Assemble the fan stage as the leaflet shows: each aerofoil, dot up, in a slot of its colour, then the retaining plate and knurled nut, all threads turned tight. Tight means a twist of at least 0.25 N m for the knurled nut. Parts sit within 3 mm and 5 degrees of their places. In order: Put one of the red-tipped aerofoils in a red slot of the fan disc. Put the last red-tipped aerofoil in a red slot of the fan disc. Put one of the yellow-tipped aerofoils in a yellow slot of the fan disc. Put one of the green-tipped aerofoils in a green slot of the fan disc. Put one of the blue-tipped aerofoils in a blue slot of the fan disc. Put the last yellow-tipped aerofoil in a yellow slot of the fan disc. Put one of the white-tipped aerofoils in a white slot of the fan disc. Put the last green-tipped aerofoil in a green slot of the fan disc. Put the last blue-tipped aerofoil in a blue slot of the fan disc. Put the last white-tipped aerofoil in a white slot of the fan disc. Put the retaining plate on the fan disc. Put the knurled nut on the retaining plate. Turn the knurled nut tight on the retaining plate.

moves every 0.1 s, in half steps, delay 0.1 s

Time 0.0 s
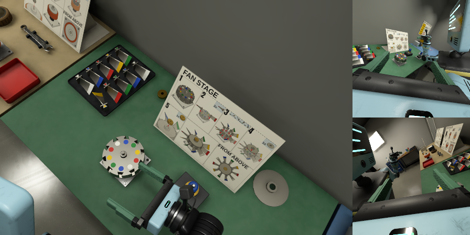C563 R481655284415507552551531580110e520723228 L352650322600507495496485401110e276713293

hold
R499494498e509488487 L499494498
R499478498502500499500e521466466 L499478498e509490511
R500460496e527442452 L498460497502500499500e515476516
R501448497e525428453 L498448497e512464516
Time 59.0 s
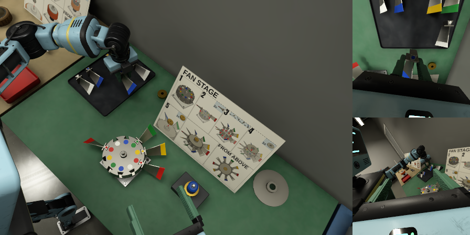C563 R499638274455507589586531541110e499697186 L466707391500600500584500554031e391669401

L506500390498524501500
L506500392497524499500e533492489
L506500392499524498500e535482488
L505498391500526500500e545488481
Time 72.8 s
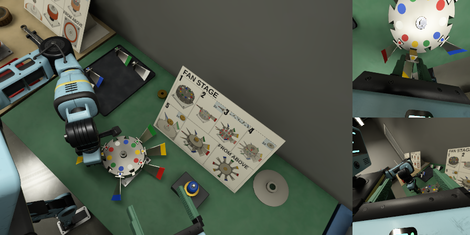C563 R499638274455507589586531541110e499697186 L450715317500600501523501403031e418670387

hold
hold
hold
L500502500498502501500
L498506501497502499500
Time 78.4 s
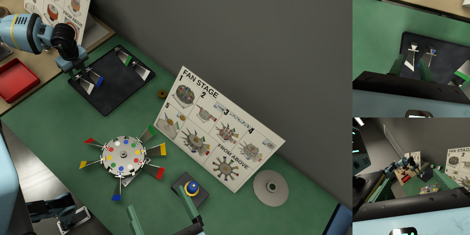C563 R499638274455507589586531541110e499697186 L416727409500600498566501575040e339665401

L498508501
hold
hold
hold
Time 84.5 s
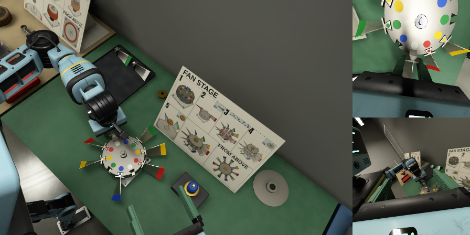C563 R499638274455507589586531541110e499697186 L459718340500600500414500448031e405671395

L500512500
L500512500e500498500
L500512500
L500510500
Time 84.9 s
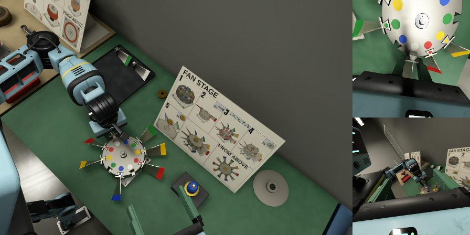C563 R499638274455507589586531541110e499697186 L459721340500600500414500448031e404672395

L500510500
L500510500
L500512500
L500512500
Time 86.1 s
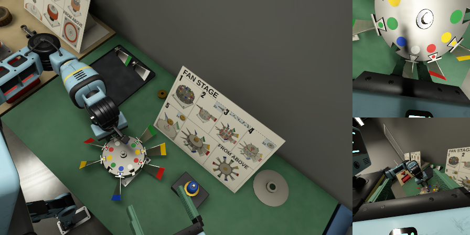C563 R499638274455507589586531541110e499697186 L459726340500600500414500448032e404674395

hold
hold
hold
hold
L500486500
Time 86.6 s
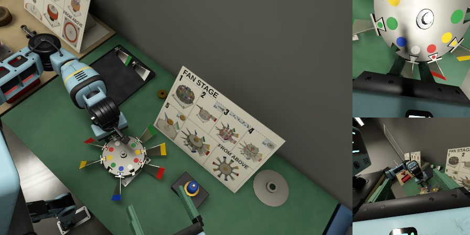C563 R499638274455507589586531541110e499697186 L459727340500600500414500448040e404674395

L499472503500498500500
L499452522500486500500
L497442544500472500500
L495458571500454500500
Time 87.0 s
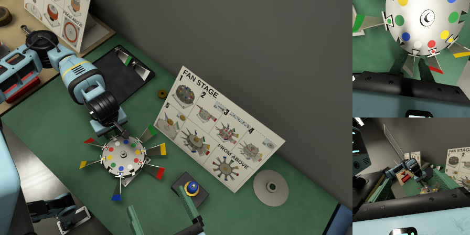C563 R500638274455507589586531541110e499697186 L459718345500600500420500440040e402670397

L494486591500440500500
L492500600500430500500
L492500597500426500500
L492500592500422500500
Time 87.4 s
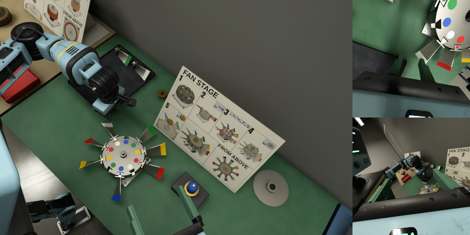C563 R499638274455507589586531541110e499697186 L458716365500600500459500409040e390669402

L493500590500420500500e458490512
L495500590502416499500
L494500589503414501500
L493500587501414502500
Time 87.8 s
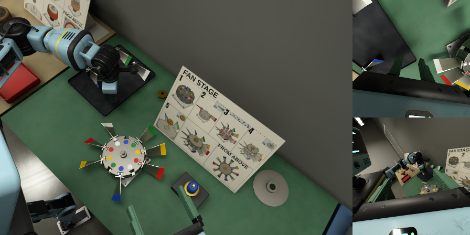C563 R499638274455507589586531541110e499697186 L457716384500600500520500402040e382668404

L493500587500414500500
L492500585502414499500
L492500585502412499500
L495500586502412499500
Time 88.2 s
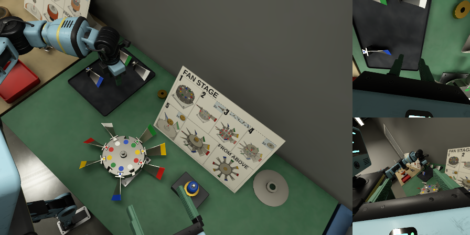C563 R499638274455507589586531541110e499697186 L455716403500600499576499434040e378668405

L495500586500414500500e500492500
L493500587501414502500
L494498589503416501500
L494504589502418499500
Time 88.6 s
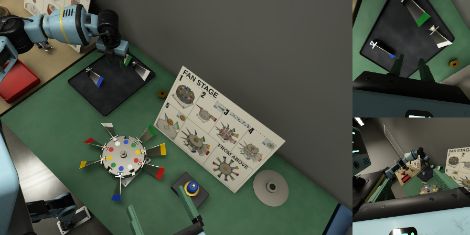C563 R499638274455507589586531541110e499697186 L455716422500600499600500493040e379667404

L494504591502420499500
L493514594500424500500
L494526591501430502500
L495540579503440501500
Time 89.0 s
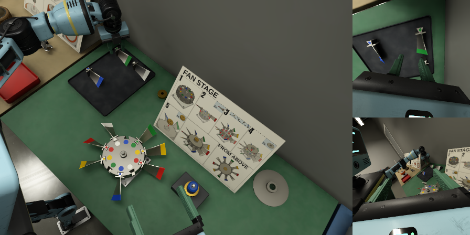C563 R499638274455507589586531541110e499697186 L453718442500600499587500549040e387667403

L497548563503452501500
L497544540503468501500
L499534517503482501500
L500520504502490499500
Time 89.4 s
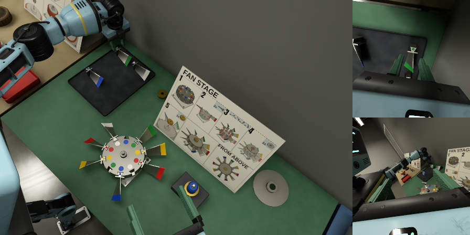C563 R500638274455507589586531541110e499697186 L453727451500600499571500570040e395670400

L501508502
hold
hold
L502502499
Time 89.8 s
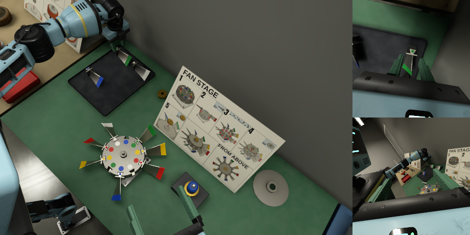C563 R499638274455507589586531541110e499697186 L453728451501600500570500571040e395670400

hold
hold
hold
L500504500
L500510500
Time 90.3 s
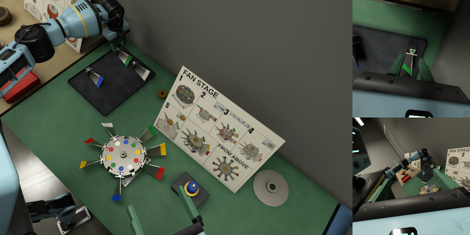C563 R499638274455507589586531541110e499697186 L453729451501600500570500571040e395670400

L500520500
L500528500
L500534500
L498532501
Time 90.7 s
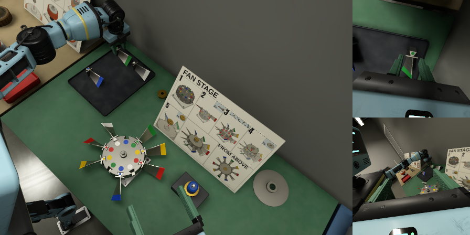C563 R499638274455507589586531541110e499697186 L453734451501600500570500571040e396673399

L498522501
L500512500
hold
hold
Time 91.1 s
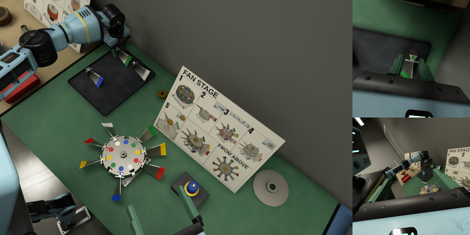C563 R499638274455507589586531541110e499697186 L453738451501600500570500571040e397674398

L500500500498500501460
hold
L502500499500500500500
hold
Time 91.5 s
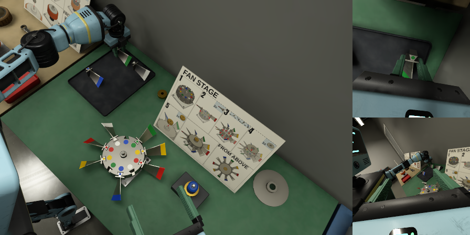C563 R500638274455507589586531541110e499697186 L453738451501600499570500571032e398674398

L498500501
hold
hold
hold
L500486500
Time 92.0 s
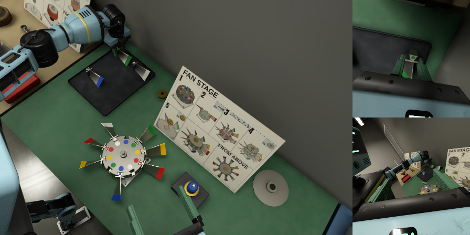C563 R499638274455507589586531541110e499697186 L453738451501600499570500571031e398674398

L502468499
L502434496500504500500
L501410487500506500500
L501406464500512500500
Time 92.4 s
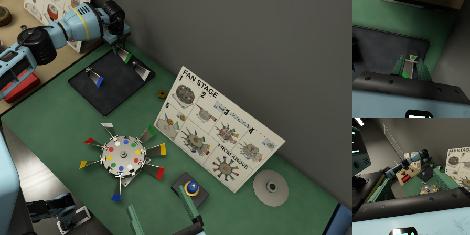C563 R500638274455507589586531541110e499697186 L453728451500600499571500570031e394669400

L501418438499518498500
L503434418497522499500
L504450405498526501500
L505466395498528501500
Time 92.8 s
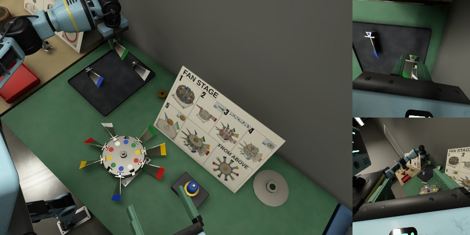C563 R499638274455507589586531541110e499697186 L453712437501600500580500560031e382665404

L506476392498530501500e473494505
L505486391497532499500e479494504
L505494391497532499500
L505498388498534501500
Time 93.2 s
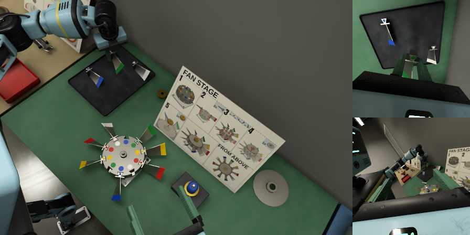C563 R499638274455507589586531541110e499697186 L454707414501600500592499540031e377664405

L505500388498536501500
L506502390498536501500
L506502390497536499500
L506500390497538499500
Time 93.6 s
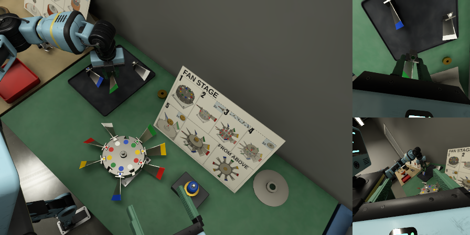C563 R499638274455507589586531541110e499697186 L454707391500600500599500515031e379666404

L505500391498538501500e536500494
L505500391498536501500e544498491
L505500391498536501500
L505500391498536501500
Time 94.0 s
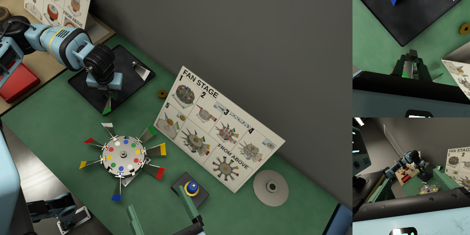C563 R499638274455507589586531541110e499697186 L455707367500600500599500488031e388666402

L506500392500534500500
L506500392500534500500
L503500392498532501500
L503500392497530499500
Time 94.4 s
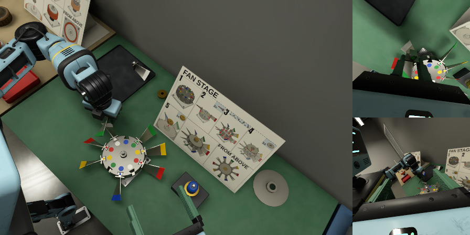C563 R499638274455507589586531541110e499697186 L455707344500600501593501462031e403667396

L505500391499528498500e577496454
L505502391500528500500e578490448
L505504395500524500500e575474446
L504518405498520501500e564484448
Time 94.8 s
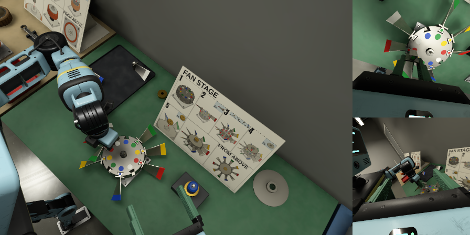C563 R499638274455507589586531541110e499697186 L456708321500600501583501444031e420665386

L503532422498516501500e552504451
L502534451499512498500
L501528476499506498500
L500518493
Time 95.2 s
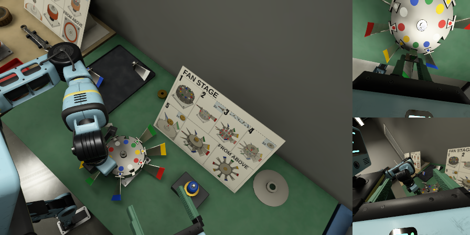C563 R500638274455507589586531541110e499697186 L456714306500600500576500435031e428667378

L499508498500502500500
L500502500
hold
hold
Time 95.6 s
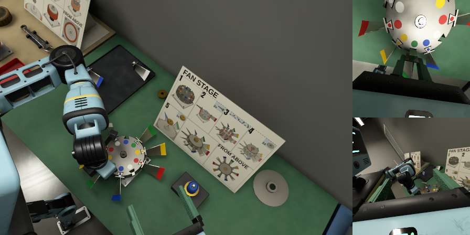C563 R499638274455507589586531541110e499697186 L456716306500600500575500434031e428667378

hold
L500502500
L500506500
L500508500
L500506500
L500506500
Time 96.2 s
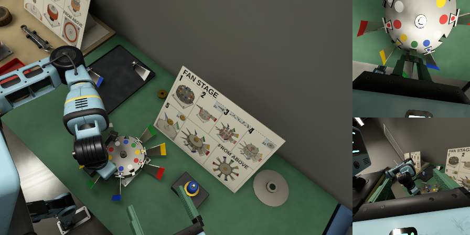C563 R499638274455507589586531541110e499697186 L456717306500600500575500434031e428668378

L500508500
L500510500
L500510500
L500510500
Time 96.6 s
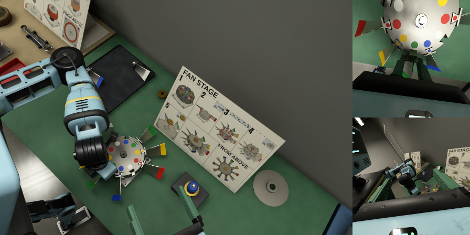C563 R499638274455507589586531541110e499697186 L456719306500600500575500434031e428669378

L500510500
L500510500
L500512500
L500512500
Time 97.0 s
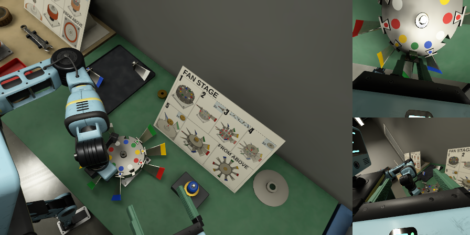C563 R499638274455507589586531541110e499697186 L456721306500600500575500434031e427671378

L500512500
L500510500
L500510500
L500510500
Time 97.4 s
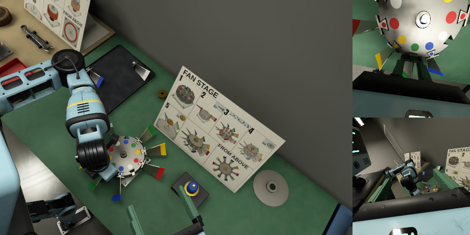C563 R499638274455507589586531541110e499697186 L456724306500600500575500434031e427672378

L500512500
L500512500
L500510500
hold
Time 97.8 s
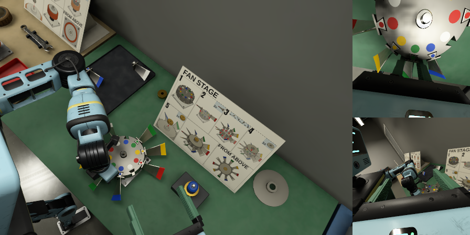C563 R499638274455507589586531541110e499697186 L456726306500600500575500434031e427674378

hold
L500502500500500500510
L500502500500500500509
hold
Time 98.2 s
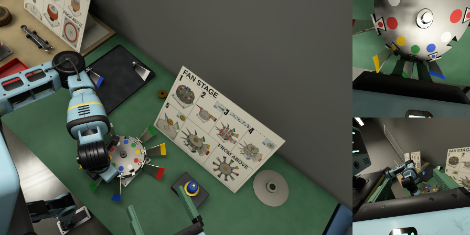C563 R499638274455507589586531541110e499697186 L456727306500600500575500434041e427674378

hold
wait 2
L500486500
L499470506
L493452523500494500500
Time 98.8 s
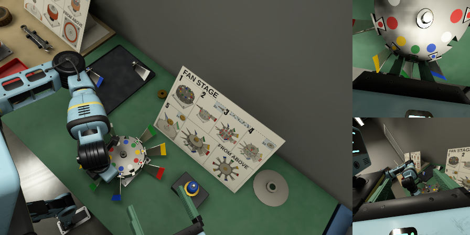C563 R499638274455507589586531541110e499697186 L456725306500600500575500434040e427672378

L486444549500486500500
L479458579500478500500
L469486597498472501500
L469498605500468500500
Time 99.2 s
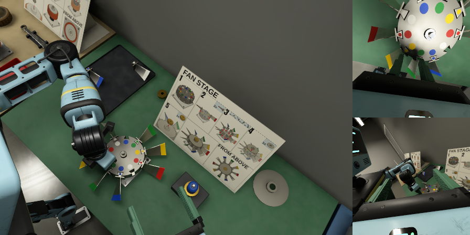C563 R499638274455507589586531541110e499697186 L453716318500600500583500444040e415668389

L469500605500466500500e402492559
L470500602501462502500e402490550
L470500602501460502500e399492542
L469500605500458500500
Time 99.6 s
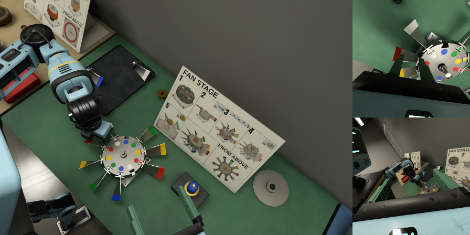C563 R499638274455507589586531541110e499696186 L446716341500600500595500468040e393666401

L469502605500456500500
L471500604500454500500
L471500604501454502500
L469500605503454501500
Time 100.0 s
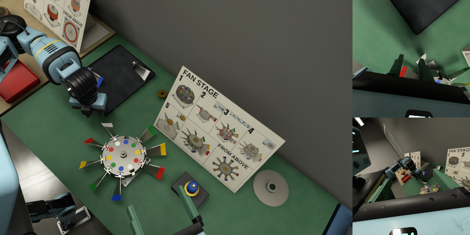C563 R499638274455507589586531541110e499697186 L440716363500600499600500501040e372666405

L468500603502454499500
L469500605500456500500
L471500604500458500500
L471500604500458500500
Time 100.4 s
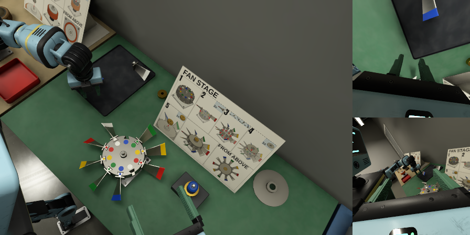C563 R499638274455507589586531541110e499697186 L434716386501600499594500534040e357665405

L471504604503460501500e459488495
L470514602503464501500
L470524599500468500500
L474538587500472500500
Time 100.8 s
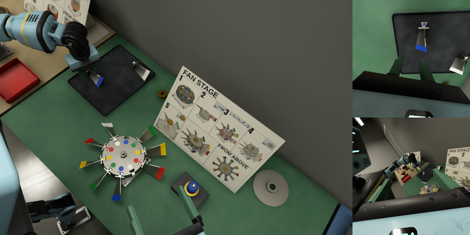C563 R499638274455507589586531541110e499697186 L428718408501600499581500559040e349664404

L481548567502478499500
L488546541503486501500
L495534518503492501500
L500520504500496500500
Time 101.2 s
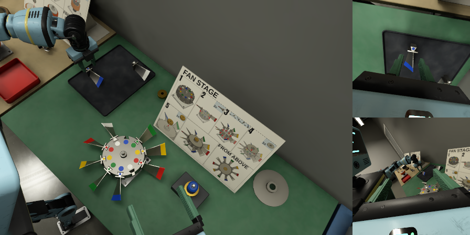C563 R499638274455507589586531541110e499697186 L424727420501600500571500570040e348665404

L501508502
L500504500
hold
hold
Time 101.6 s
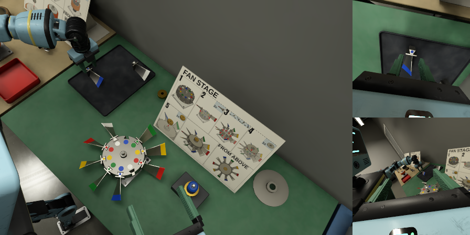C563 R499638274455507589586531541110e499697186 L424729420501600499570500571040e349666404

hold
L500504500
L500510500
L501520497
L501530497500498500500
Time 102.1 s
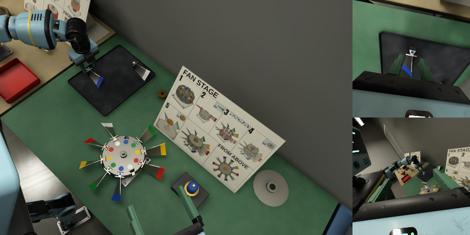C563 R499638274455507589586531541110e499697186 L424730420501600499570500571040e349666404

L501534497
L500532500
L500522500
L500510500
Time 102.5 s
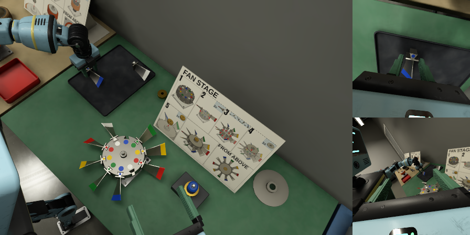C563 R499638274455507589586531541110e499697186 L425737420501600499570500572040e350668404

L500504500
hold
hold
L500500500500500500460
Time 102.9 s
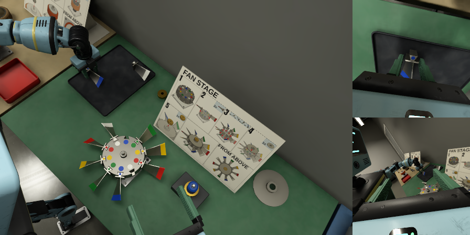C563 R499638274455507589586531541110e499697186 L425738420501600499570500572040e350668404

hold
hold
hold
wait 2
L500486500
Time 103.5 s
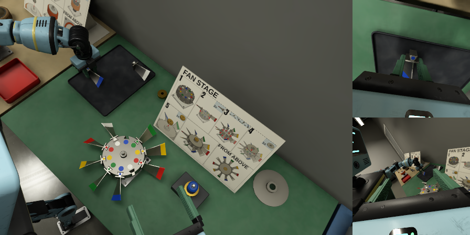C563 R499638274455507589586531541110e499697186 L425738420501600499570500572031e350668404

L500468500500502500500
L503436498500512500500
L508412490500528500500
L520412471500550500500
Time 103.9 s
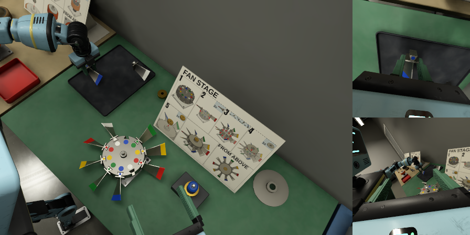C563 R499638274455507589586531541110e499697186 L425728420501600499574500567031e349666404

L530428453500572500500e522482505
L538448441500586500500e528484506
L540462437500590500500
L540476437500594500500
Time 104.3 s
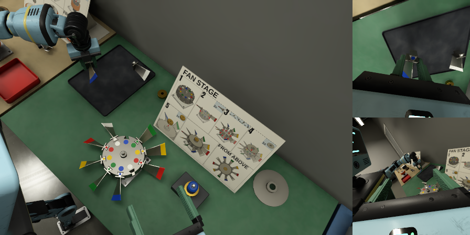C563 R500638274455507589586531541110e499697186 L431714409501600500598499518031e354663405

L542480438500596500500
L540490437500598500500
L539494438500598500500
L538498441500598500500e548498501
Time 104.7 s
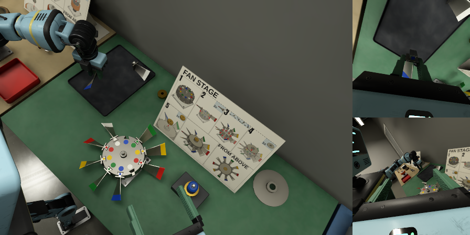C563 R499638274455507589586531541110e499697186 L440711396501600500586500449031e364663406

L538498441500598500500e549496500
L538498441499598498500e548500498
L536500442497600499500e552504496
L538500441500600500500e555502494
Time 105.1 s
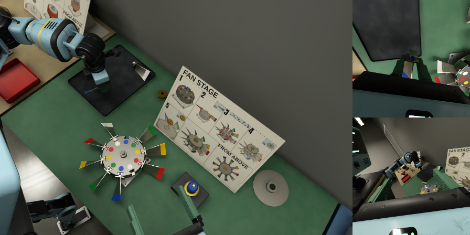C563 R499638274455507589586531541110e499697186 L447710383501600500529500404031e375663405

L538500441500598500500e558502492
L538500441500598500500e557502490
L538500441500598500500e558502487
L540498437499598498500e562500482
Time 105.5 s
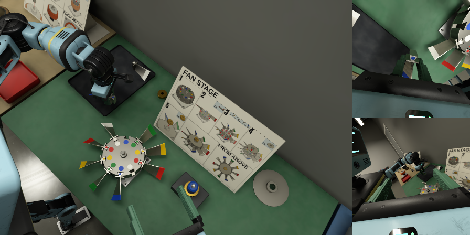C563 R499638274455507589586531541110e499697186 L455711370500600500457500410031e387664403

L541498434499596498500e564500478
L543500430500594500500e569502475
L545502429500590500500e571502470
L545508432500580500500e567504467
